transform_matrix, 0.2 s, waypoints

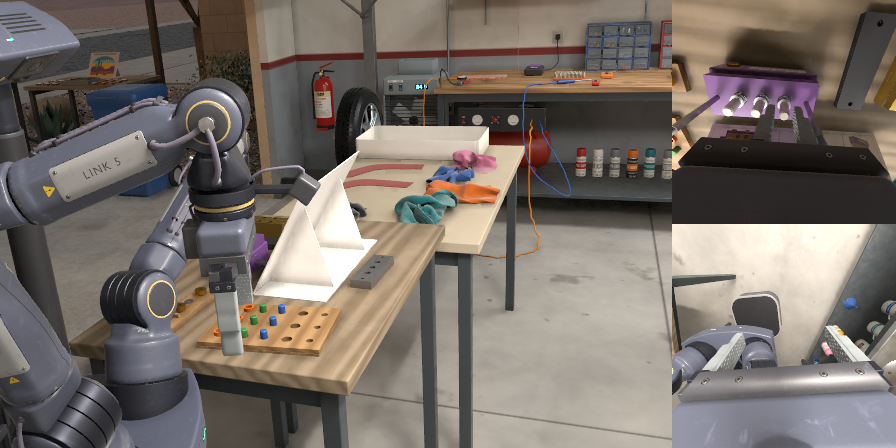R 320 -306 378, 0 0 -100, 0 -100 0, 110. L 190 780 122, 0 0 -100, 38 92 0, 25. Base. Camera 432 -1011 723, 0 94 -33, 100 -3 -6
right matrix: 1.000 -0.001 -0.001 0.320 -0.001 -1.000 0.000 -0.306 -0.001 0.000 -1.000 0.378; gripper: 0.110
left matrix: -0.924 0.382 -0.003 0.190 0.382 0.924 0.001 0.780 0.003 0.000 -1.000 0.122; gripper: 0.025
base: 0.000 0.000 0.000

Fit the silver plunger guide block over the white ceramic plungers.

right matrix: 1.000 -0.001 0.000 0.320 -0.001 -1.000 0.000 -0.306 0.000 0.000 -1.000 0.378
left matrix: -0.924 0.382 -0.003 0.190 0.382 0.924 0.002 0.779 0.003 0.001 -1.000 0.132
